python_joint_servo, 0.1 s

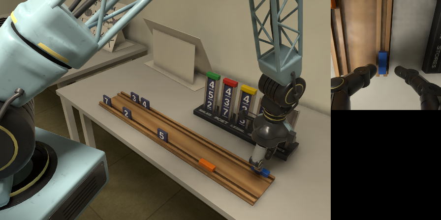R joints 42 46 4 110 -1 18 -19, 573 -389 69, 11 -3 -99, 94 -32 11, 34, tips 0 -30 176, 30 123 159, 0 27 178, -30 125 157. Torso joints 546. Camera -118 -383 678, 74 36 -56, 43 -90 0
arm.servo_j([0.728, 0.809, 0.075, 1.921, -0.019, 0.310, -0.338])
arm.gripper.move(0.034)
arm.move_thumb(0.000, -0.030, 0.176)
arm.move_index(0.030, 0.123, 0.159)
arm.move_middle(0.000, 0.027, 0.178)
arm.move_ring(-0.030, 0.125, 0.157)
torso.move(0.546)

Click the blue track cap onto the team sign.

arm.servo_j([0.726, 0.817, 0.073, 1.921, -0.020, 0.300, -0.337])
arm.move_thumb(0.000, -0.029, 0.176)
arm.move_index(0.030, 0.125, 0.157)
arm.move_ring(-0.030, 0.124, 0.157)
